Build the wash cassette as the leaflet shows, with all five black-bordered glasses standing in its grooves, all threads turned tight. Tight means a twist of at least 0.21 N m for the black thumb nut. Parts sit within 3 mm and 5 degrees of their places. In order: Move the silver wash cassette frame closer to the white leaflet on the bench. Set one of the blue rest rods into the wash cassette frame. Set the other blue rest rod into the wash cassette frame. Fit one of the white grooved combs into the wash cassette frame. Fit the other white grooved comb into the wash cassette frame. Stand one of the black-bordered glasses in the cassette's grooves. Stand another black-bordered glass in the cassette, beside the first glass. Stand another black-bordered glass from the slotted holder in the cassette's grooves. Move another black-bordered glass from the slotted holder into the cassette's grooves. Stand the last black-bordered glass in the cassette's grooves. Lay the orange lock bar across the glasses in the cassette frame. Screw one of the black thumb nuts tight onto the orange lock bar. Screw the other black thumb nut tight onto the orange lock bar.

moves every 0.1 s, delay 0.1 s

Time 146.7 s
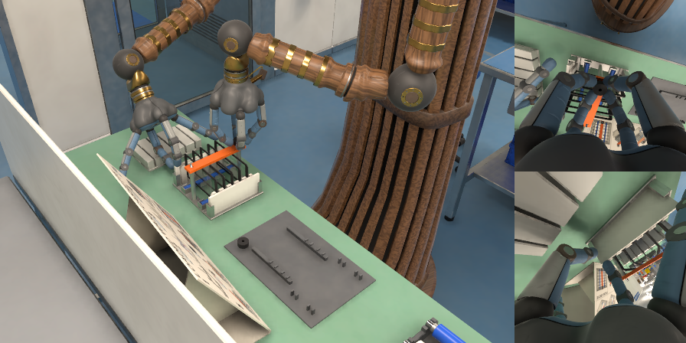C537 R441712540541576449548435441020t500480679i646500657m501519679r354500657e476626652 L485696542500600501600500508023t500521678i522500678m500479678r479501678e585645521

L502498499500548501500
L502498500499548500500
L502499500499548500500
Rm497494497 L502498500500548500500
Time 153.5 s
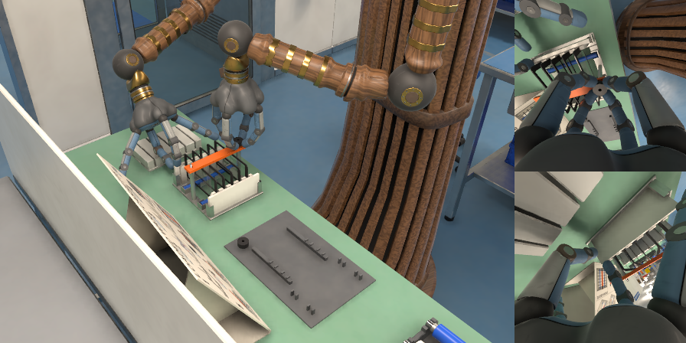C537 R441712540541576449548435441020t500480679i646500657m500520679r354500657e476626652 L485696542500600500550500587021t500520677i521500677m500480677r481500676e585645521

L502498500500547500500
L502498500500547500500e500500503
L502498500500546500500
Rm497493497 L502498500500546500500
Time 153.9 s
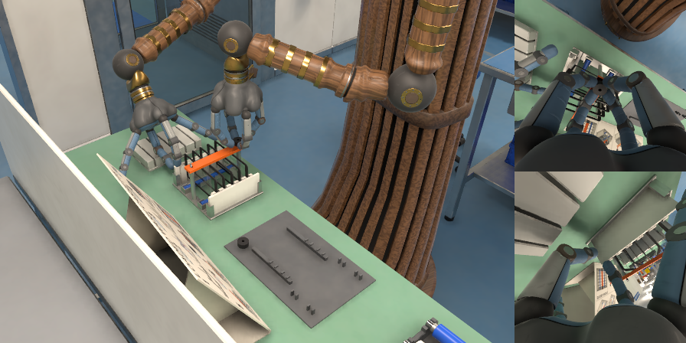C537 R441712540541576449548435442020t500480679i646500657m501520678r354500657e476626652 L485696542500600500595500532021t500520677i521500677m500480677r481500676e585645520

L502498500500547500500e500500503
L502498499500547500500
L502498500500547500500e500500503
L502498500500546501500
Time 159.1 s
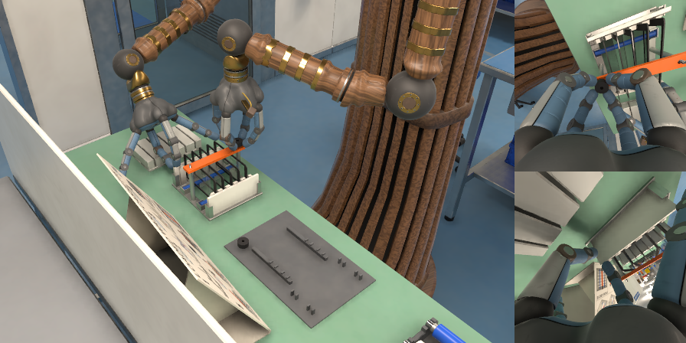C537 R441712540541576449548435442020t500480679i646500657m498520679r354500657e476626651 L485695542500600500459500409027t500528678i521500680m500481679r479500680e582644511

R502503500 Lt500488494i482500488m500518489r520500487
Rm500494498 Lt500481490i473500481m500526482r530500481
L501499499t500486492i477500485m500521486r525501485
Rm501493497 Lt500495497i493500494m500505495r509501493
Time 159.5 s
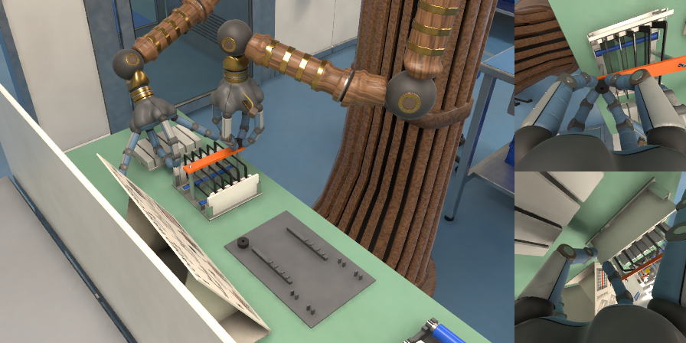C537 R441712540541576449548435441021t500480679i646500657m498521679r354500657e476626652 L485696542500600500461500408022t500525677i519500678m499484677r480499679e582644511

Lt500505501i509500500m501489501r492501499
Rm502493497 Lt500508502i513500501m500484502r487501501
L502497500t500508502i514500502m500483503r486501502
Rm502493497 Li508500502m500490502r491501502
Lt500501500i503500500m500497500r498500500
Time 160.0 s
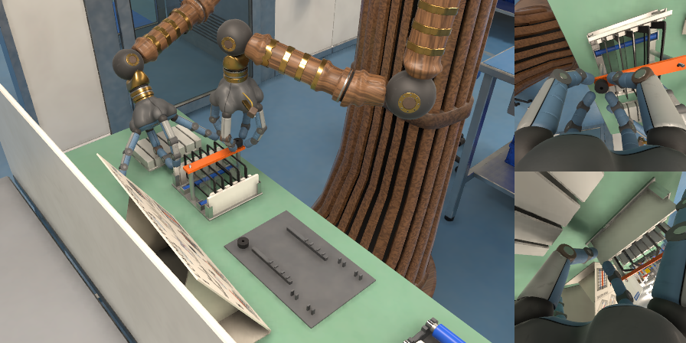C537 R441712540541576449548435441021t500480679i646500657m499520679r354500657e476626652 L485695542500600500461500408042t500532679i530500679m500470679r469500679e582644511

Rm502493497
L502500499i499500500
Rm502492497 L502501499
hold
hold
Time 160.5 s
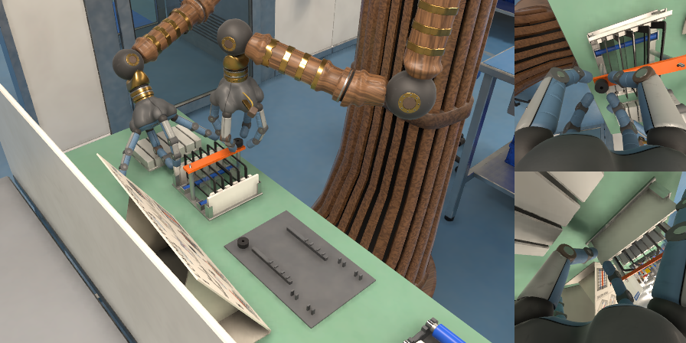C537 R441712540541576449548435441021t500480679i646500657m500520679r354500657e476626652 L485695542500600500461500408047t500533679i533500679m500467679r467500679e582644511

Rm502492496 Lt500499500i499500500
L502500499500497501500t500498499i497500499m500502499r502500499
R503502499 L502500499500494501500t500495498i493500497m500506497r507500497
L501500499500492500500t500499500i498500500m500501500r501500500
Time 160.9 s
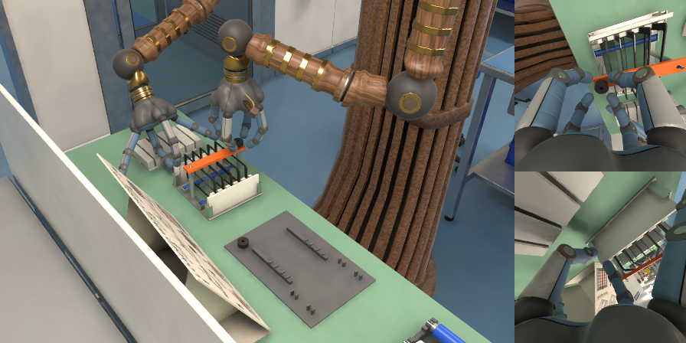C537 R441712540541576449548435441020t500480679i646500657m500520679r354500657e476626652 L485695542500600500464500407044t500532678i531500679m500468678r468500678e583644510

R502503500 L501500500500490500500t500498499i496500498m500503499r504500499
L501500499499490500500t500496498i494500497m500506498r506500498
L501499499500490500500t500501501i502500501m500499501r499500501
Rm501493497 L502499499500490500500t500501501i501500501m500499501r499500501
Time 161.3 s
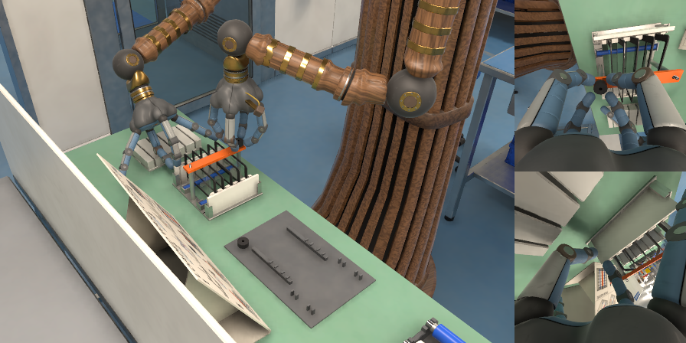C537 R441712540541576449548435441020t500480679i646500657m501519678r354500657e476626652 L485695542500600500477500403035t500528677i525500676m500473676r474500677e583645513

L502500498500490500500t500498500i498500500m500502500r503500499
L502500499500491500500t500501501i503500501m500498501r497500501
Rm500493498 L502500499500491500500r497500501
L501500499500490501500
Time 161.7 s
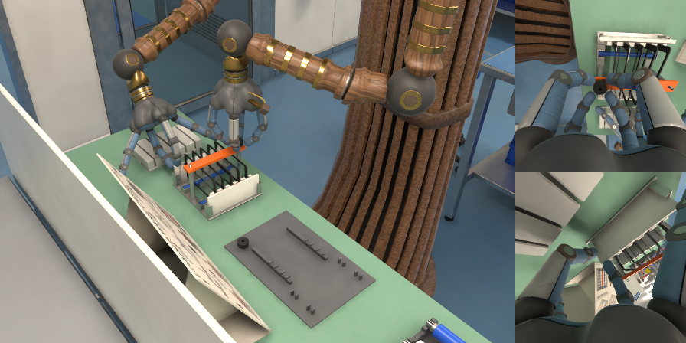C537 R441712540541576449548435441020t500480679i646500657m501519678r354500657e476626652 L485695542500600500492500400037t500529678i527500678m500472678r472500678e584645516

L501500499500490501500
Rm499494497 L502500499500490500500
L502499499500490500500
R503502500 L501499499500491500500
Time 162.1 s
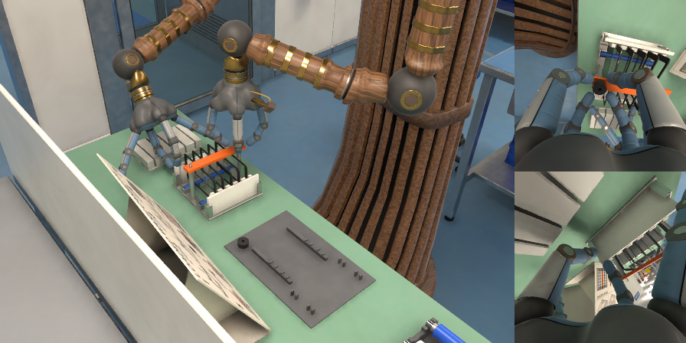C537 R441712540541576449548435441020t500480679i646500657m501519679r354500657e476626652 L485696541500600500508500400041t500530679i530500678m500470678r470500678e584645516

L501500499500491500500
R502503500m499494498 L502500499500491500500
Rm499494498 L502500499500492500500
hold
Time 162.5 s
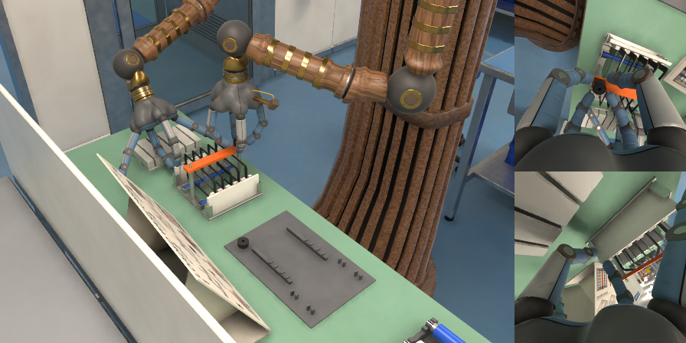C537 R441712540541576449548435441020t500480679i646500657m501520679r354500657e476626652 L484696541500600500521500402041t500530679i530500678m500470678r470500678e584645518

hold
hold
Rm498494497 Lt500494500i495500501m500504501r505500501
Lt500488500i490500501m500510501r510500501
Lt500487500i488500500m500512500r512500500
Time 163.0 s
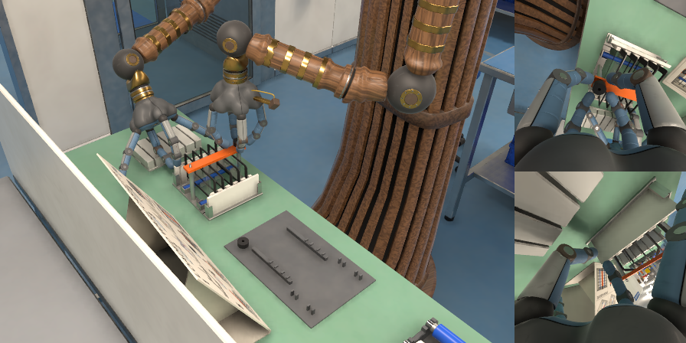C537 R441712540541576449548435441020t500480679i646500657m500520679r354500657e476626652 L484696541500600500523500403037t500527679i528500679m500471679r471500679e584645518

Lt500498499i496500499m500504499r504500499
R502502499 Lt500497497i493500496m500506496r506500496
Lt500495496i491501495m500507495r506500496
R502503499m499494498 Lt500496498i493501497m501505497r504500498
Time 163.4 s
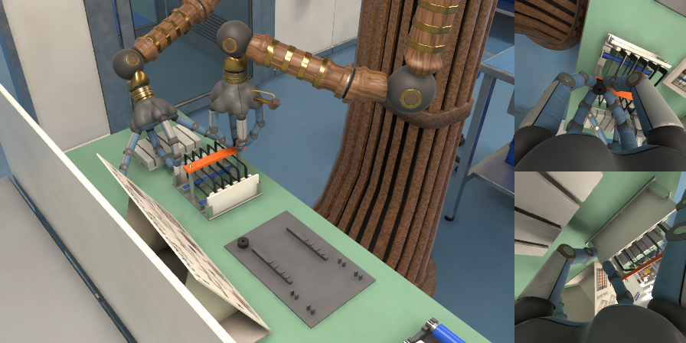C537 R441712540541576449548435441020t500480679i646500657m500520678r354500657e476626652 L484696541500600500523500403024t500521678i522500679m500478679r479500678e584645518

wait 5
Rm500494498 L502498499
hold
hold
L501498500500504500500t500495498i492501496m501507497r506500497e501500506
L501498500500508500500t500490495i485501491m501514493r513500493e500500506
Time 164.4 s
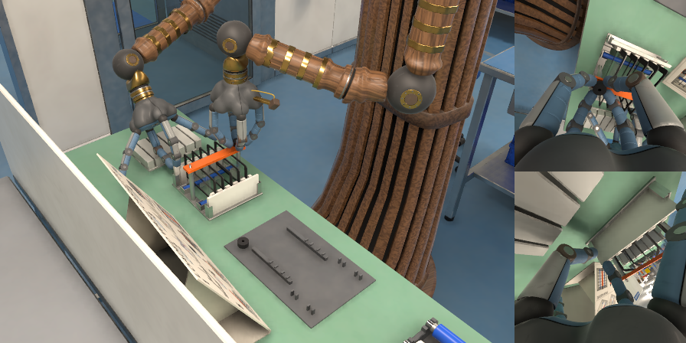C537 R441712540541576449548435441020t500480679i646500657m500520679r354500657e476626652 L484696541500600500523500403024t500521678i522500679m500477678r479500678e584645518

L502498500500513501500t500485492i478501487m501520489r520500489e500500503
L502498500500516501500t500483490i475502484m502523486r522499486
L502498499500517500500t500481489i473503483m503525485r525498485
L502498500500517500500t500480487i470504480m505528482r527497482
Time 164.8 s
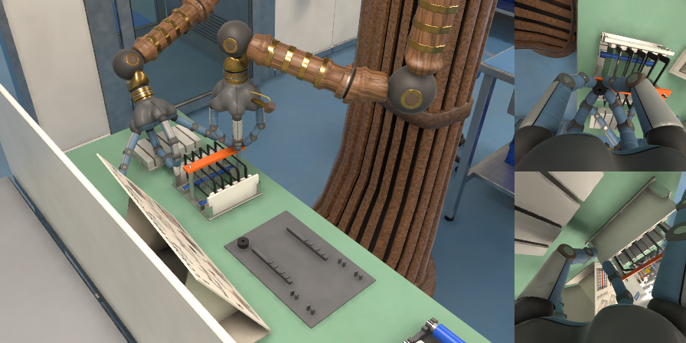C537 R441712540541576449548435441020t500480679i646500657m499520679r354500657e476626651 L484696541500600500503500400021t500520678i521497678m497479678r480503678e585645518

L502498500500517500500t500480488i470506481r527495483
L502498500500518500500m508527483r527493483
Rm500493498 L502497500500518500500i470508480m510527482r526492483
L502497500500518500500m512527482r526490483
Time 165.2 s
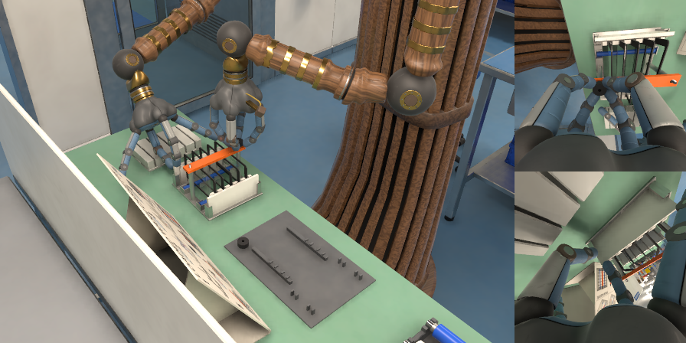C537 R441712540541576449548435441020t500480679i646500657m500520679r354500657e476626652 L484696541500600499477499403020t500519677i520496678m494479677r481505677e584645516

L502498500500518500500i471511480r526489483
R503503500m500494497 L502498500500517501500
L502497500500512501500i471513481m514527483r526487483
L501498500501507500500i471514481r526486483
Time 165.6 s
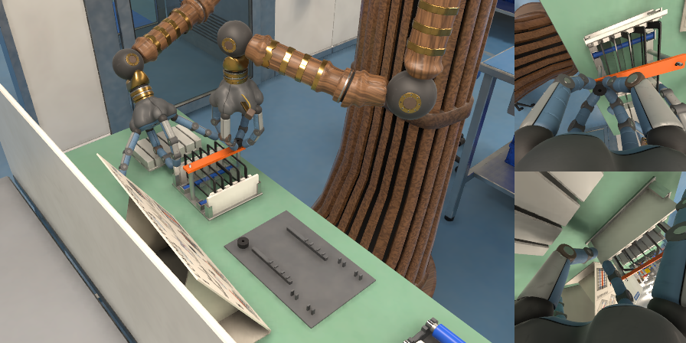C537 R441712540541576449548435441020t500480679i646500657m500519679r354500657e476626652 L484696541499600499454499411020t500519678i520495677m494479677r481506677e583644511

L501498500501505500500t499480488i471515481m515527483r526485484
L502498500500504500500
L502500500500500500500t499480488i471516480m516527482r526484483
hold
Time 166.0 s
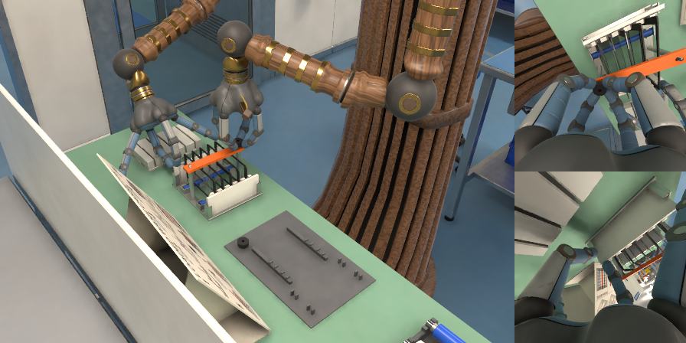C537 R441712540541576449548435441019t500480679i646500657m500519679r354500657e476626652 L484696541500600499450499413020t500519678i520496677m494479677r481505677e582644509

Rm500495498 Lt499480488i471517480m517527482r526483483
Lt499480487
Lt499480487
Rm500496498 Lt499482489i472510482m506526484r525494484
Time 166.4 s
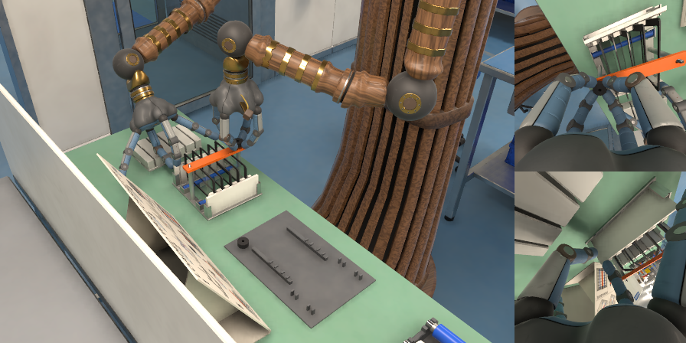C537 R441712540541576449548435441019t500480679i646500657m500519678r354500657e476626652 L484696541500600499452499412020t500519678i521500678m500479677r481499678e582644509

L501499499t500492495i487504493m504512494r511496494
Lt500501500i500498500m499500500r500502500
R502502499 L501499500i500498500m499499500r499501500
Rm499497499 Lt500501500i501499500m500498500r498500500
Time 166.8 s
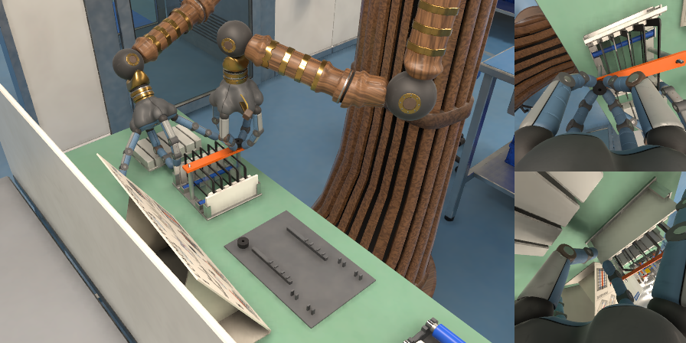C537 R441712540541576449548435441019t500480679i646500657m501519678r354500657e476626652 L484696541500600500452499412023t500521678i522499678m499478678r479500678e582644509

R502503499 Lt500501499i501500499m500498499r498500499
Rm499497500 L502499499t500503499i503500499m500497499r496500499
Lt500503500m500497500r497500500
Rm498497500 Lm500499501
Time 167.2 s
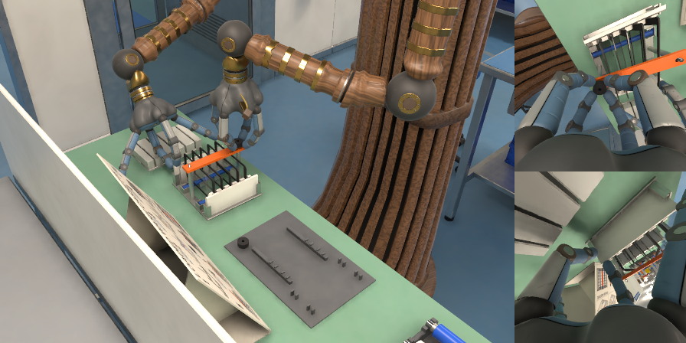C537 R441712540541576449548435441020t500480679i646500657m501520679r354500657e476626652 L484696541500600499451499413028t500524677i525498678m499476677r476500677e582644509

R501498501 L502495499500499500500t500502501i502501501m501499501r498500501
R499492504 L502488499500498500500t500503501i502501501m501498501r497500501
R500482507 L502484495500492500500t500504501i503501501m501496501r496500501
R504474509m500500499 L503484490500483500500
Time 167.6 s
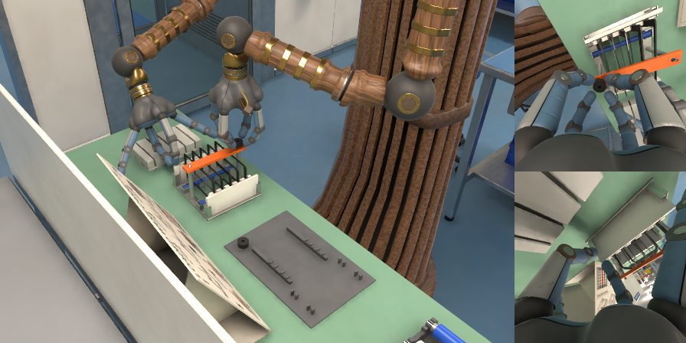C537 R440710541540576450548435441018t500480679i646500657m499517679r354500657e476626653 L484692541500600500453500412034t500527679i527499678m500474678r474500678e582644510

R513473515m501502500 L503485486500476500500t500502500i502501500r497500500e502501509
R525476522501501500500e519502529 L504486483500471500500m500499500e501500501
R534485527501502499500m501502501e518495539 L504488480500468500500r499500500e501500496
R539495531e512487546 L504491478500467500500i501500500e502500498
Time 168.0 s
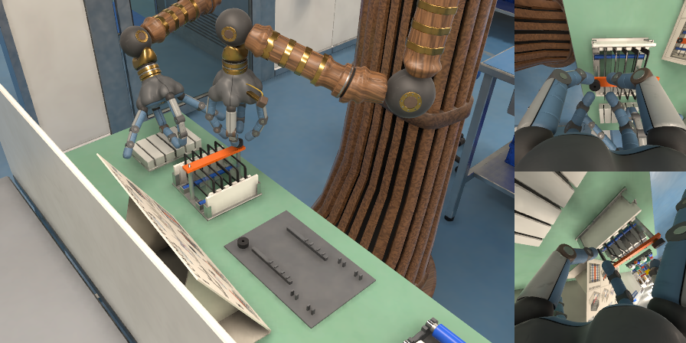C537 R447699549539577449548436440019t500480679i646500657m500519678r354500657e482626663 L485686534500600500490500400039t500529679i529500679m500471679r470500678e583645513

R538507532500501499500e512486542 L504496477500468500500e503500498
R534516530500501499500e515491532 L504499476500468500500e504501503
R526518522e514496519 L504500474500468500500
R518514514501500499500 L504500475500468500500
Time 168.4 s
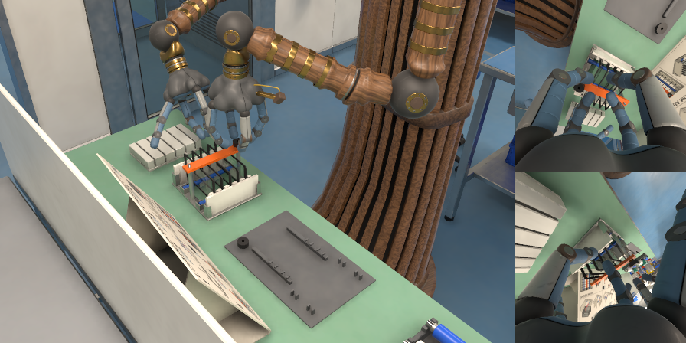C537 R462703562538577449546436439019t500480679i646500657m500519679r354500657e489622681 L485684524500600500539500408039t500530679i530500679m500471679r470500679e584645512

R510508507 L504500475499468500500
L504500475500468500500
R502500500 L503500475500468500500
L503500475500468500500
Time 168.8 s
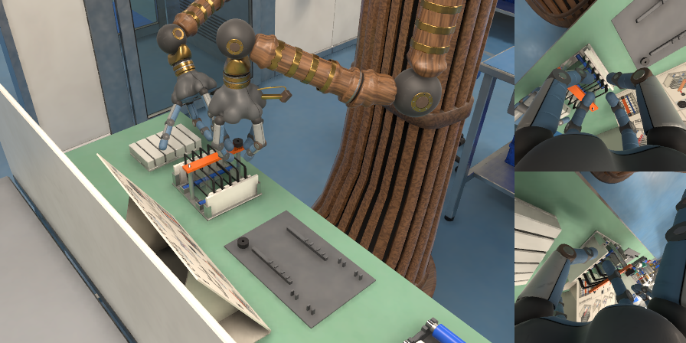C537 R465706565538577449546436438019t500480679i646500657m500519679r354500657e492621684 L486684513500600500578500438039t500530679i530500679m500471679r470500679e586645514

L504500476500468500500
L504500477500468500500
L504502477500468500500
L504505478499468500500
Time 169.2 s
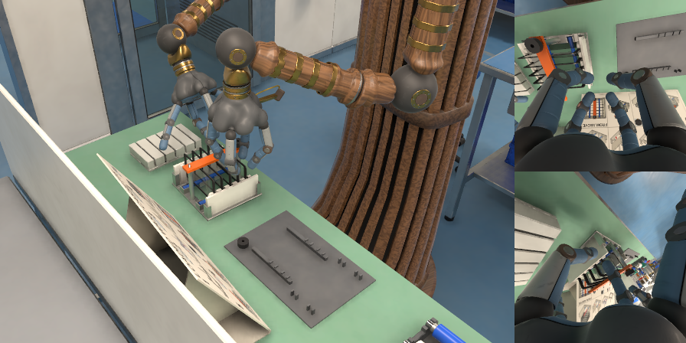C537 R465706565538577449546436438019t500480679i646500657m500519679r354500657e492621684 L487684504500600501597500477039t500530679i530500679m500471679r470500679e585645519

L504508479499468500500e496500511
L503510481500468500500e493500518
L503513484500469500500e488498533
L503515485499469500500e487497536
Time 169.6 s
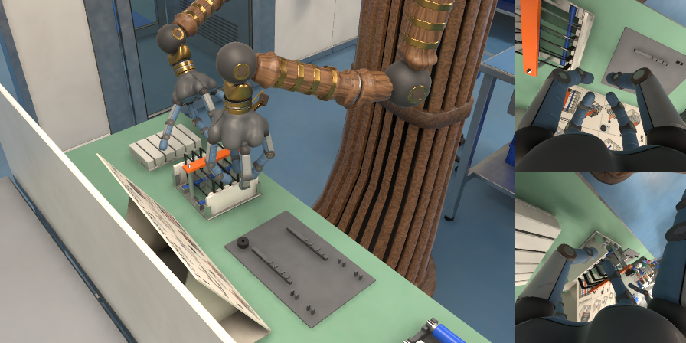C537 R465706565538577449546436438019t500480679i646500657m500519679r354500657e492621684 L487688494500600501595500532039t500530679i530500679m500471679r470500679e583645525

L503517488499469500500e487496531
L503519487499469500500
L503520487499469500500
L503520486499468500500
